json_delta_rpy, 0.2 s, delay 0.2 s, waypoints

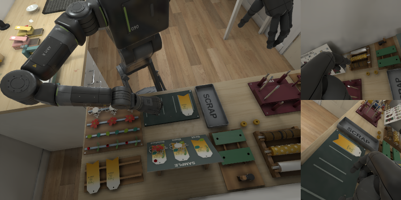R 341 -128 77, -9 4 -100, 36 93 1, 37, tips 15 11 124, 15 82 125, 6 43 75, -10 40 66, -22 39 59. L 441 213 401, 0 0 -100, -100 0 0, 96, tips 15 12 123, 21 -106 124, 4 -106 125, -13 -107 122, -28 -104 102. Base. Camera 664 -251 747, -48 18 -86, 49 87 -9

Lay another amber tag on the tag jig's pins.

{"right": {"position": {"x": -0.2, "y": -99.1, "z": -0.1}, "rotation": {"roll": 0.7, "pitch": 2.6, "yaw": -0.6}, "thumb": {"thumb_x": 0.0, "thumb_y": -0.3, "thumb_z": 0.0}, "index": {"index_x": 0.0, "index_y": -0.2, "index_z": 0.0}, "middle": {"middle_x": 0.0, "middle_y": 0.4, "middle_z": -0.7}, "ring": {"ring_x": -0.1, "ring_y": 0.0, "ring_z": 0.0}, "little": {"little_x": 0.4, "little_y": 0.5, "little_z": -0.3}}, "left": {"position": {"x": -0.3, "y": -0.2, "z": 0.2}, "rotation": {"roll": 0.2, "pitch": 0.1, "yaw": 0.0}}, "base": {"forward": 0.1, "left": 0.1, "turn_left": 0.0}}
